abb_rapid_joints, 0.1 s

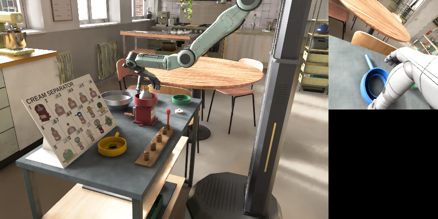R joints 4 37 52 -37 -103 108, 653 -175 71, -2 -4 -100, -44 -90 4, 115, tips 20 -20 144, 27 133 145, 5 133 146, -16 134 142. Torso joints 666. Base. Camera 64 1337 599, 27 -88 -38, -95 -30 3
MoveAbsJ [4.5,37.1,51.7,-37.2,-102.6,107.8], vmax, fine, tool0;
g_MoveTo 115.2;
Set_thumb [19.5,-20.3,143.6];
Set_index [27.2,132.6,144.9];
Set_middle [5.2,133.2,145.5];
Set_ring [-15.9,134.4,141.6];
Set_torso [666.2];
Set_base [0.0,0.0,0.0];

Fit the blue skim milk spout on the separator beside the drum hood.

MoveAbsJ [4.5,37.1,49.9,-37.0,-101.1,108.9], vmax, fine, tool0;
Set_thumb [19.5,-19.7,143.5];
Set_index [27.1,132.0,145.2];
Set_middle [5.3,133.0,145.5];
Set_ring [-15.9,133.7,141.3];
Set_base [0.1,0.0,0.0];
